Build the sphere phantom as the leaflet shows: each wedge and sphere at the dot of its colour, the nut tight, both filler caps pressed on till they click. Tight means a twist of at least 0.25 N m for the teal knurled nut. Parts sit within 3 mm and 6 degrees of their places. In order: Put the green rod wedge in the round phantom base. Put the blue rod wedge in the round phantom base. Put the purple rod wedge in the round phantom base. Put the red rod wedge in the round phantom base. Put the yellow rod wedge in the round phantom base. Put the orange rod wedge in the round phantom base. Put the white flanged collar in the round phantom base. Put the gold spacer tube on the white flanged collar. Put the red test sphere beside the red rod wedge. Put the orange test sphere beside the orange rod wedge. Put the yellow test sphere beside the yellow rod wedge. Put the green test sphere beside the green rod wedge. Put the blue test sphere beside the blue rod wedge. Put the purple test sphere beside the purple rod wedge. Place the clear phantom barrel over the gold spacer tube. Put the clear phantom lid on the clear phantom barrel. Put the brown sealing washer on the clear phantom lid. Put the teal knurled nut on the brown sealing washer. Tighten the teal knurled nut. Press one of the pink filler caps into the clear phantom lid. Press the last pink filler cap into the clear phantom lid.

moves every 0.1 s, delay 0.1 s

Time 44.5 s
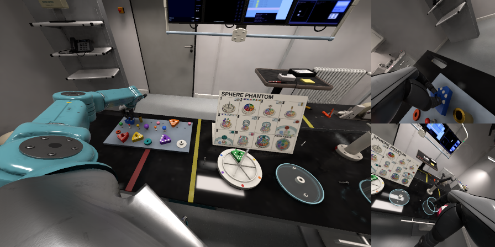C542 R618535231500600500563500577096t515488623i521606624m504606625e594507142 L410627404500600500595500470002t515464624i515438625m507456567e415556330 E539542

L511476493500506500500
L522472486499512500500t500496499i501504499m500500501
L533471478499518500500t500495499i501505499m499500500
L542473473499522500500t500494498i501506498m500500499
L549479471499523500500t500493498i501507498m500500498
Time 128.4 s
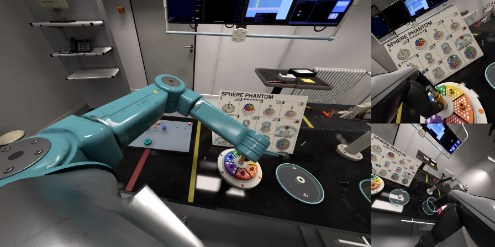C542 R618535231500600500563500577096t515488623i521606624m504606625e594507142 L563612325525597497488501401017t515476624i515431626m506456566e487548335 E539542

L473492510m500500504e476490510
L461496515500500502500m500500502e464491513
L451499519500500503500m500500502e455493513
L446501521500500503500m500500502e448494511
L444502522500500503500m500500502e442495508
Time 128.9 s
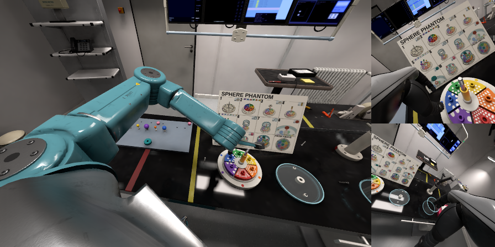C542 R618535231500600500563500577096t515488623i521606624m504606625e595507142 L545610332522597498487501401018t515476624i515430626m506456572e472543341 E539542

L444501523500501503500m500500502e441496502
L444502523500500503500m500500502e440497497
L445503524500500503500e438498492
L446504524500500503500e439499487
L446505525500500503500
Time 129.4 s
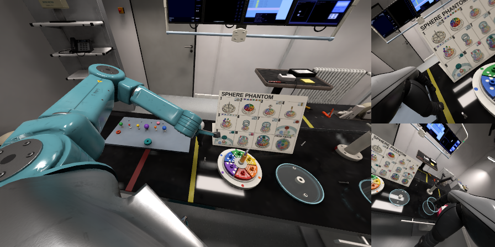C542 R618535231500600500563500577096t515488623i521606624m504606625e595507142 L515611344518598498487500401018t515476624i515430626m507457574e440542341 E539542

L446505525501500503500
L445504525501500503500
L445504525500500503500
L445504526500500503500
L446504525501500503500
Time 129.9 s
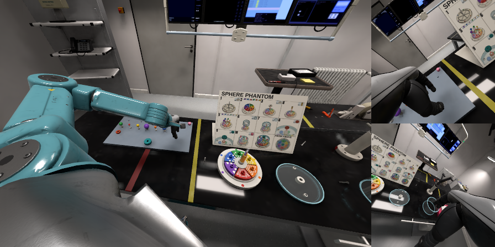C542 R618535231500600500563500577096t515488623i521606624m504606625e595507142 L487613357513599498487500401018t515476624i515430626m507457574e410543328 E539542

L445504524501499503500
L445504524500499503500
L445503525500500503500e476505467
L445503525
L446503524501500502500
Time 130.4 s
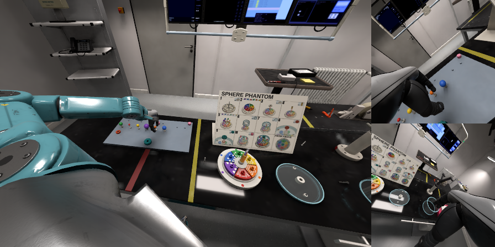C542 R618535231500600500563500577096t515488623i521606624m504606625e594507142 L458615370508600499487500401018t515476624i515430626m507457574e392545310 E539542

L445504524501500503500
L445503524501500503500
L446503524500500503500e496499492
L448504523500500503500e498501496
L453503521501500503500
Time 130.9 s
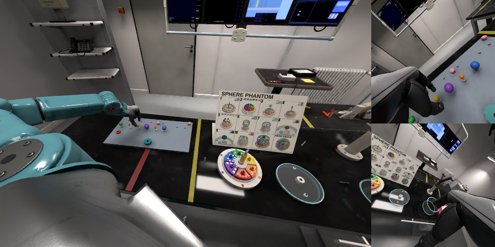C542 R618535231500600500563500577096t515488623i521606624m504606625e595507142 L429617383504600499487500401018t515476624i515430626m507457574e387545301 E539542

L458503518501500503500
L467502515
L474502512500500502500
L482501508
L489501505
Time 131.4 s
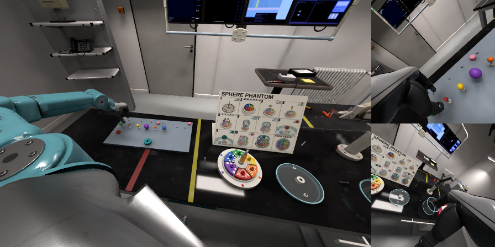C542 R618535231500600500563500577096t515488623i521606624m504606625e595507142 L410618391500600500487500401018t515476624i515430626m507457574e388545302 E539542

L495500503
L498500501
hold
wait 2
L504505499t500498500i500502499
L507510498
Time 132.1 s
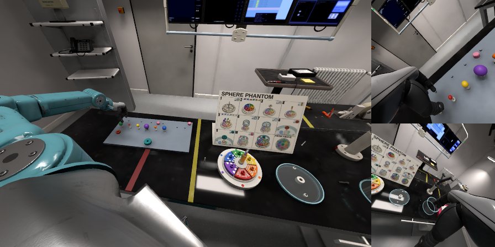C542 R618535231500600500563500577096t515488623i521606624m504606625e594507142 L408618392500600500487500401018t515476624i515430626m507457574e388545303 E539542

L509515498501500500500
L509519497
L507518498
L503515499
L501510500
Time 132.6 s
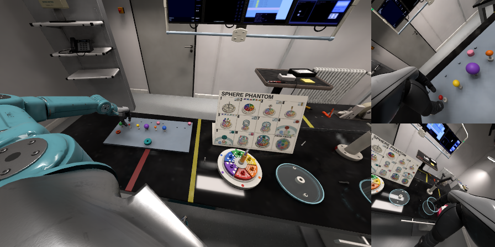C542 R618535231500600500563500577096t515488623i521606624m504606625e594507142 L412626391500600501487501401015t515474624i515432625m507456574e390545306 E539542

L501506500
L500503500
hold
hold
Lt500498500i500501500
